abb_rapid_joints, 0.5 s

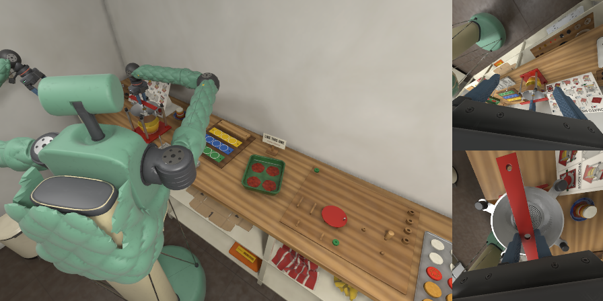R joints 94 4 -94 82 -86 87 15, 758 251 251, 0 0 -100, 90 -45 0, 28. L joints 112 99 -89 111 117 -98 -55, 519 640 423, 12 -41 -90, 96 29 0, 110. Torso joints 760. Base. Camera -454 -516 1098, 70 13 -70, 17 -99 -1
T_ROB_R: MoveAbsJ [94.2,3.5,-93.6,82.2,-85.7,86.6,14.9], vmax, fine, tool0;
T_ROB_R: g_MoveTo 27.7;
T_ROB_L: MoveAbsJ [111.7,99.2,-89.4,111.1,116.5,-98.0,-55.1], vmax, fine, tool0;
T_ROB_L: g_MoveTo 110.0;
Set_torso [760.3];
Set_base [0.0,0.0,0.0];

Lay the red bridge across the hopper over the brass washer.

T_ROB_R: MoveAbsJ [93.8,3.6,-93.9,82.3,-86.0,86.3,14.9], vmax, fine, tool0;
T_ROB_R: g_MoveTo 0.4;
